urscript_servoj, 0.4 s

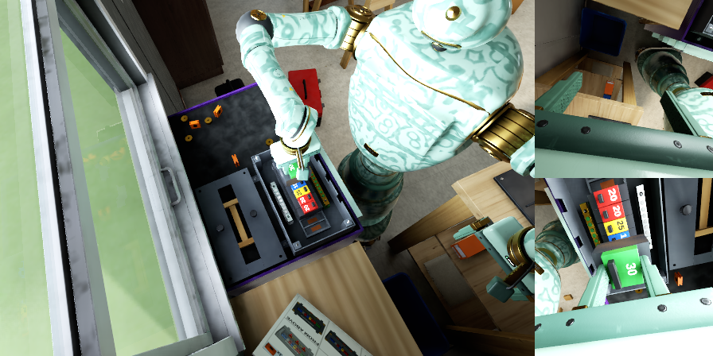R joints 117 21 -96 96 -106 110 -33, 442 -59 195, 0 0 -100, 95 -31 0, 44. L joints 148 70 -109 110 -123 150 -32, 347 367 303, -2 0 -100, -23 -97 0, 110. Torso joints 368. Base. Camera 676 194 907, -20 -35 -91, -77 63 -8
servoj([2.0373, 0.3703, -1.6728, 1.6811, -1.8415, 1.9149, -0.5815]) # right
rq_move(154) # right
servoj([2.5866, 1.2234, -1.8987, 1.9271, -2.1519, 2.6172, -0.5601]) # left
rq_move(0) # left
set_torso([0.368])
set_base([0.000, 0.000, 0.0000])

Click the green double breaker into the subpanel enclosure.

servoj([2.0383, 0.0177, -1.6731, 1.2721, -1.8142, 1.9308, -0.6669]) # right
rq_move(177) # right
servoj([2.5863, 1.2247, -1.8982, 1.9270, -2.1510, 2.6167, -0.5601]) # left
set_base([0.000, 0.000, -0.0001])
